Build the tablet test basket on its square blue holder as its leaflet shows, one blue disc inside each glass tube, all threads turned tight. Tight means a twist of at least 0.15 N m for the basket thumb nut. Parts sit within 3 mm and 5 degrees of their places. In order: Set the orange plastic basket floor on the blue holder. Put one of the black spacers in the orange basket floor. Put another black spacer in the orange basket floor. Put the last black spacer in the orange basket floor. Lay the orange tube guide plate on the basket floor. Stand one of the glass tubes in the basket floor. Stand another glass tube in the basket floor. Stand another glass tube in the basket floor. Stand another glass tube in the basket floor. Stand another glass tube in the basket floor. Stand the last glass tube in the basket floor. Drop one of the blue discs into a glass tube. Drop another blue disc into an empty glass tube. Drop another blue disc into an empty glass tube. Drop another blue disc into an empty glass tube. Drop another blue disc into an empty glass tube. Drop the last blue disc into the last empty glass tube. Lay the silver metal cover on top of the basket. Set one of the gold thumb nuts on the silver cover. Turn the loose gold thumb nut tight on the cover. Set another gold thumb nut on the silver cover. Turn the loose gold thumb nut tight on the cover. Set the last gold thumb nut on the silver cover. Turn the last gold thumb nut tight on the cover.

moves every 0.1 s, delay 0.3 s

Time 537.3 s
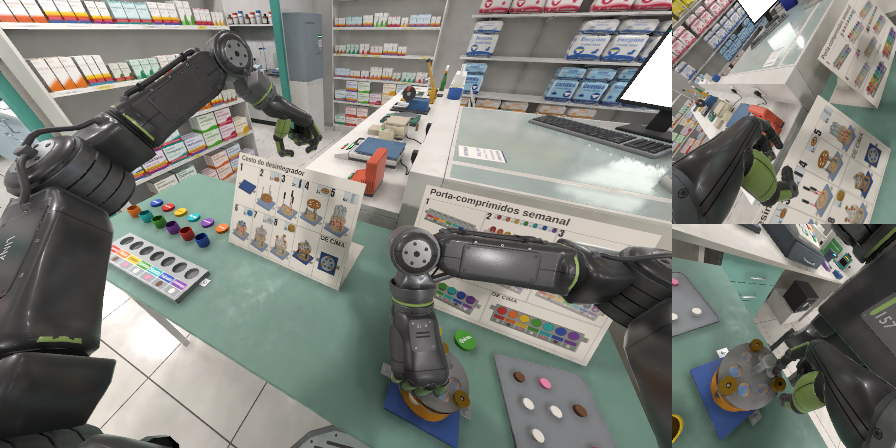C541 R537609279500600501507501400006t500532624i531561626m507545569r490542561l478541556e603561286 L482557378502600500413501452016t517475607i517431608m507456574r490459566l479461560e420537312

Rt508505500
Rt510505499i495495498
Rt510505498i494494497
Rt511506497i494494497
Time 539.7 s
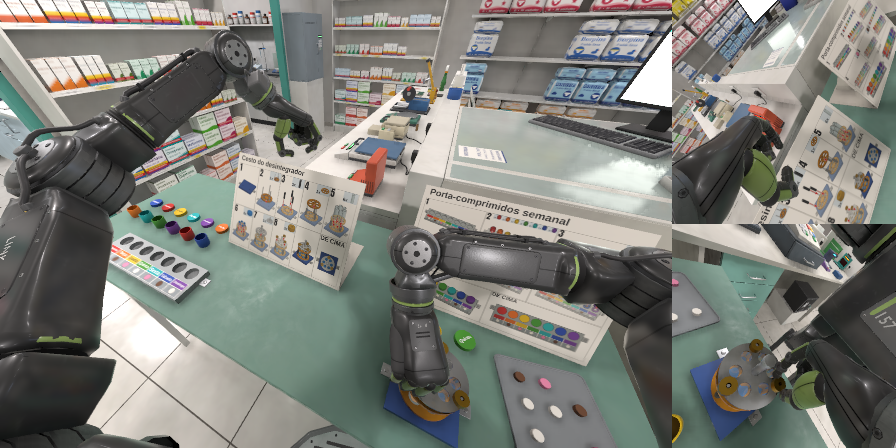C541 R537609279500600501507501400001t503536624i527558626m507545569r490542561l478541556e603561286 L482557378502600500413501452016t517475607i517431608m507456574r490459566l479461560e420537312

Rt511508497i494493497
Rt510509497i495492497
hold
Rt504500500i498501500
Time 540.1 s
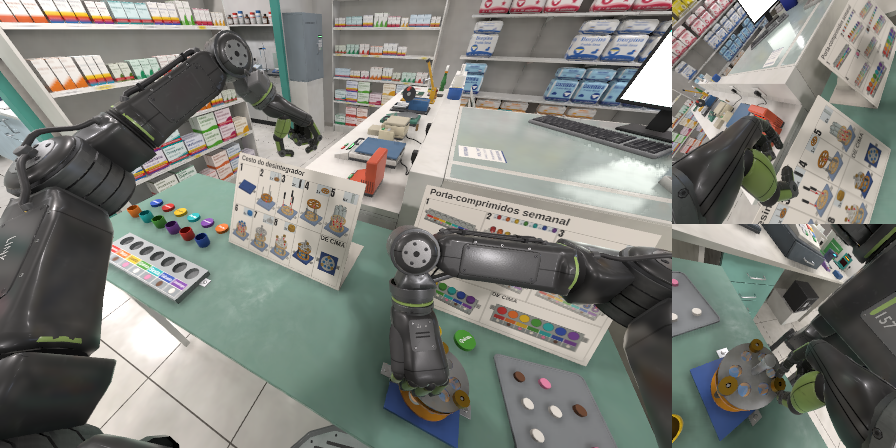C541 R537609279500600501507501400006t508532624i522562625m507545569r490542561l478541556e603561286 L482557378502600500413501452016t517475607i517431608m507456574r490459566l479461560e420537312

Rt502497500i499504500
Rt501496500i499505500
Rt497497500i503503500
Rt490500500i509500500
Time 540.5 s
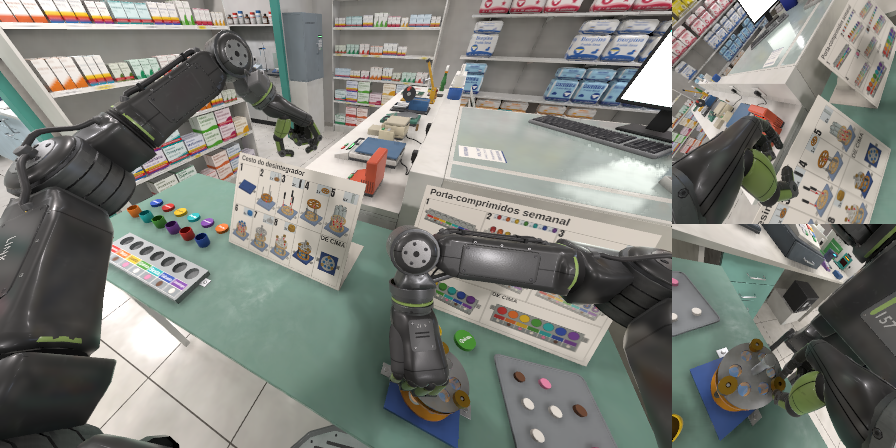C541 R537609279500600501507501400009t515530624i515563625m507545569r490542561l478541556e603561286 L482557378502600500413501452016t517475607i517431608m507456574r490459566l479461560e420537312

Rt486504500i514496500
Rt486507500i513493500
Rt493508500i506492500
Rt502510499i499491499
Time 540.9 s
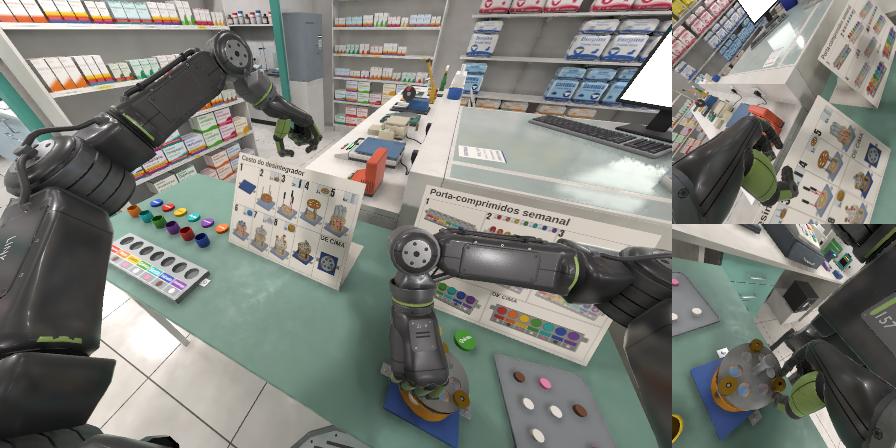C541 R537609279500600501507501400015t512527624i519567625m507545569r490542561l478541556e603561286 L482557378502600500413501452016t517475607i517431608m507456574r490459566l479461560e420537312

Rt508511499i494490498
Rt510507499
Ri495494498
Rt509505499
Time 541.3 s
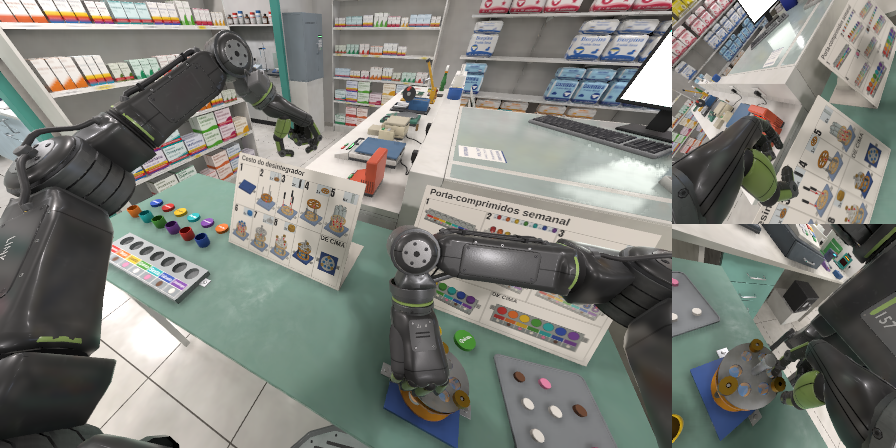C541 R537609279500600501507501400002t500535624i530559625m507545569r490542561l478541556e603561286 L482557378502600500413501452016t517475607i517431608m507456574r490459566l479461560e420537312

Rt509505499i495494497
Rt510506498i495494497
Rt511506498i494494497
Rt511507497i494493497
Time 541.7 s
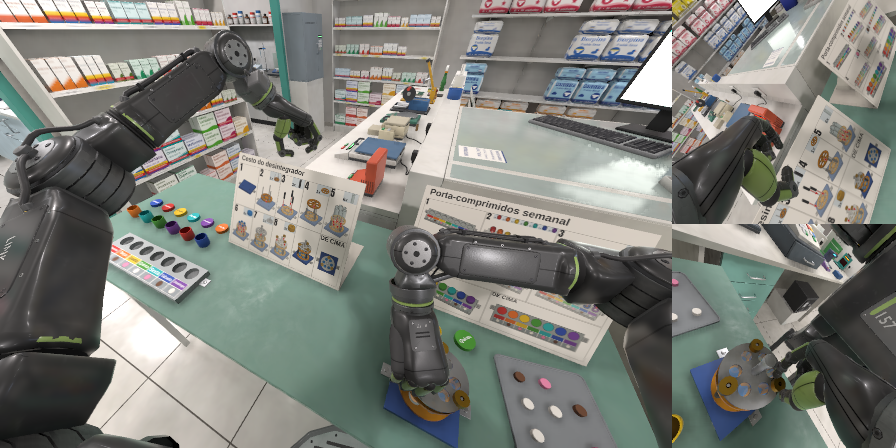C541 R537609279500600501507501400002t504535624i526559626m507545569r490542561l478541556e603561286 L482557378502600500413501452016t517475607i517431608m507456574r490459566l479461560e420537312

Rt510509497i494492497
Rt509510497
Rt504500500i497501500
Rt503498500i499503500
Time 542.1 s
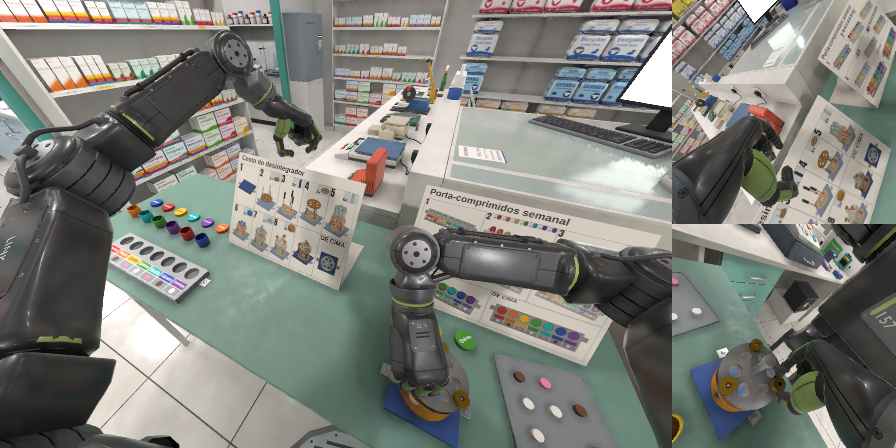C541 R537609279500600501507501400007t510532624i520562626m507545569r490542561l478541556e603561286 L482557378502600500413501452016t517475607i517431608m507456574r490459566l479461560e420537312

Rt502496500i499505500
Rt499497500i501504500
Rt493499500i507502500
Rt486503500i512497500
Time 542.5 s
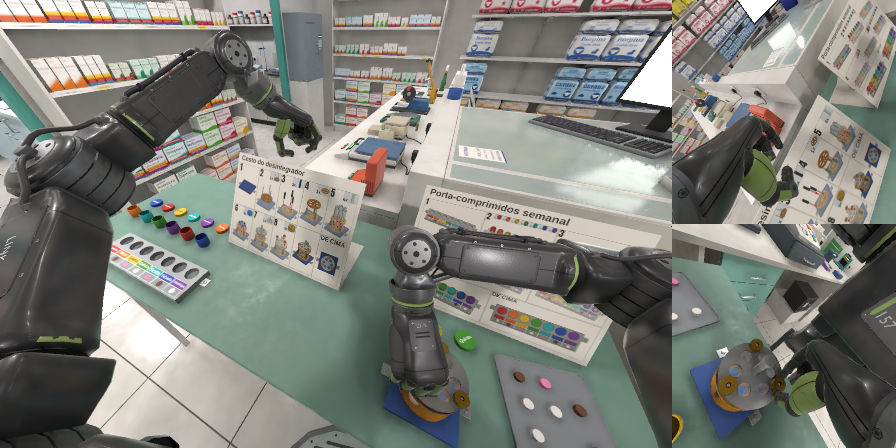C541 R537609279500600501507501400011t515529625i515565626m507545569r490542561l478541556e603561286 L482557378502600500413501452016t517475607i517431608m507456574r490459566l479461560e420537312

Rt485507500i514493500
Rt491508499i509492499
Rt499509499i502492499
Rt506510499i496490498
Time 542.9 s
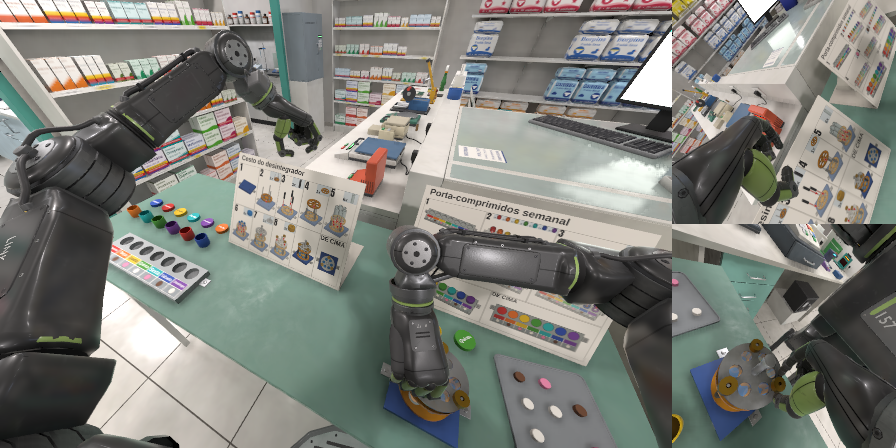C541 R537609279500600501507501400014t509527625i522567626m507545569r490542561l478541556e603561286 L482557378502600500413501452016t517475607i517431608m507456574r490459566l479461560e420537312

Rt508510499i494490498
Rt508505500i495494499
Rt508505499i495494498
Rt509504499i495495497
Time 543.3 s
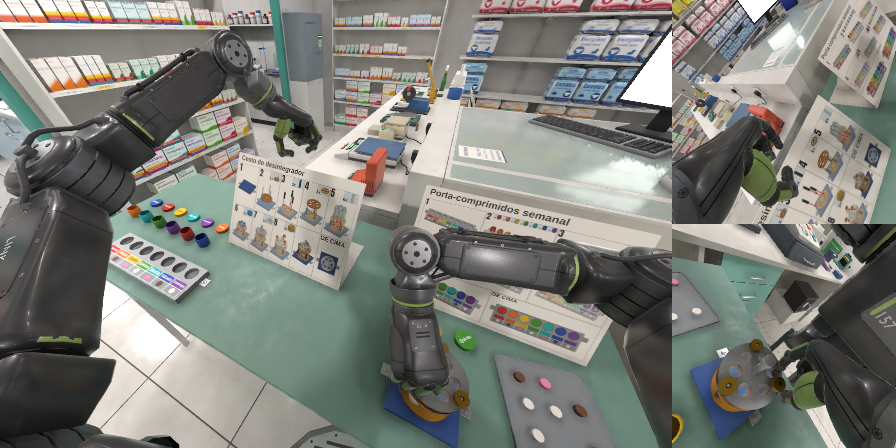C541 R537609279500600501507501400000t502537624i529557625m507545569r490542561l478541556e603561286 L482557378502600500413501452016t517475607i517431608m507456574r490459566l479461560e420537312

Rt510505498i495494497
Rt511506498i494494497
Rt511507497i494494497
Rt510508497i494493497
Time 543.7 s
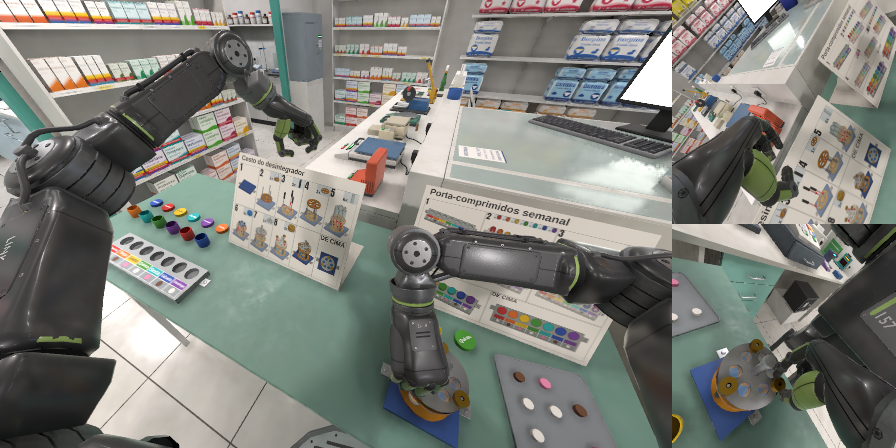C541 R537609279500600501507501400002t504535624i526559626m507545569r490542561l478541556e603561286 L482557378502600500413501452016t517475607i517431608m507456574r490459566l479461560e420537312

Rt510509497
Rt508510497
Rt503499500i498502500
Rt502496500i498505500
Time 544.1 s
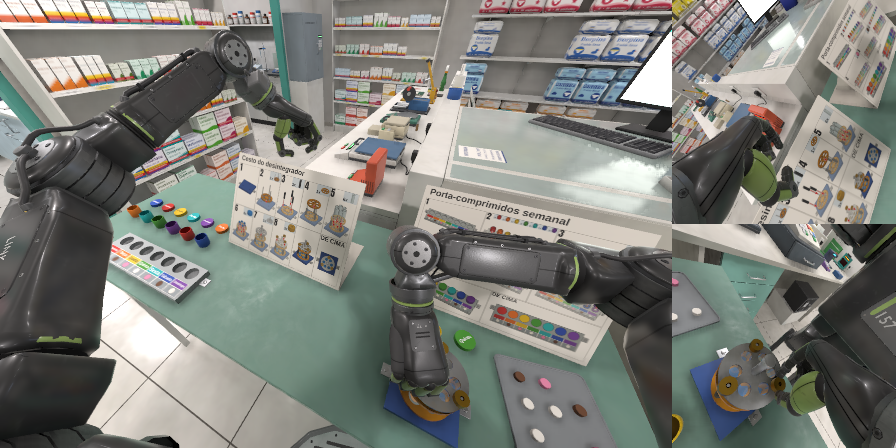C541 R537609279500600501507501400008t511531624i519563625m507545569r490542561l478541556e603561286 L482557378502600500413501452016t517475607i517431608m507456574r490459566l479461560e420537312

Rt501496500i499505500
Rt496497500i504503500
Rt489501500i511499500
Rt485506500i514495500
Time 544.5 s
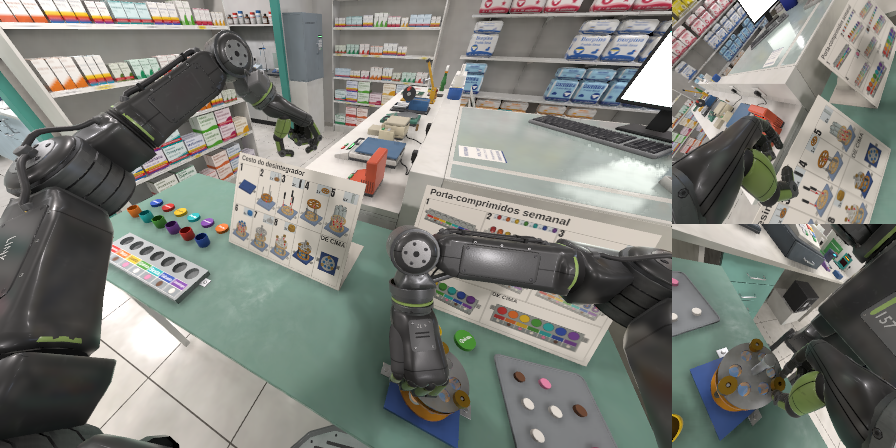C541 R537609279500600501507501400011t516529624i515565625m507545569r490542561l478541556e603561286 L482557378502600500413501452016t517475607i517431608m507456574r490459566l479461560e420537312

Rt487508500i512493500
Rt495509500i504492500
Rt503509499i497491498
Rt508510499i494489498
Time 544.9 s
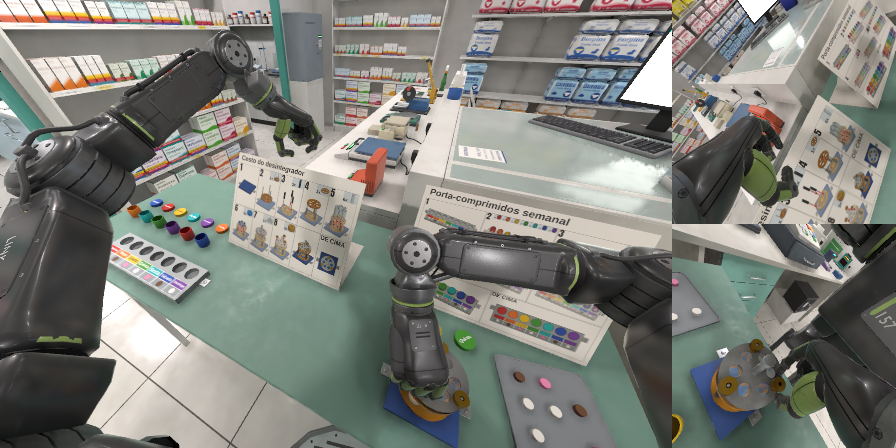C541 R537609279500600501507501400013t506528624i525566625m507545569r490542561l478541556e603561286 L482557378502600500413501452016t517475607i517431608m507456574r490459566l479461560e420537312

Rt509506499i495493498
hold
Rt509505499i496494497
Rt510505498i495494497
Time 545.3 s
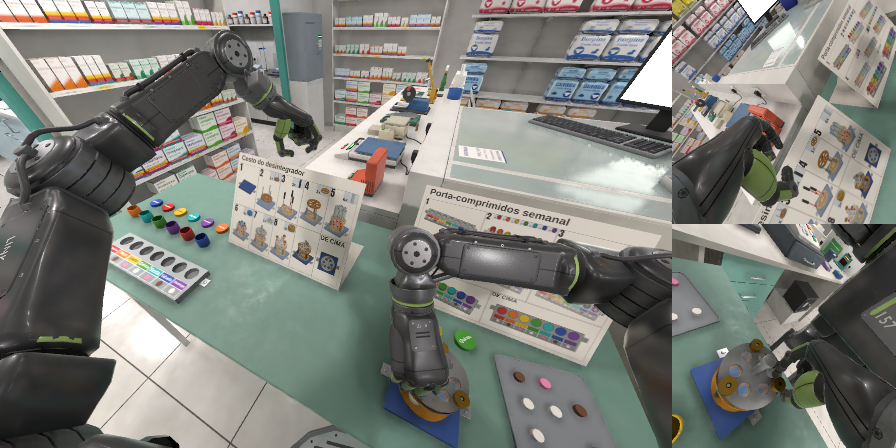C541 R537609279500600501507501400000t502537624i528558625m507545569r490542561l478541556e603561286 L482557378502600500413501452016t517475607i517431608m507456574r490459566l479461560e420537312

Rt510505498i494494497
Rt511506498i494494497
Rt511508498i494493497
Rt510509497i495492497
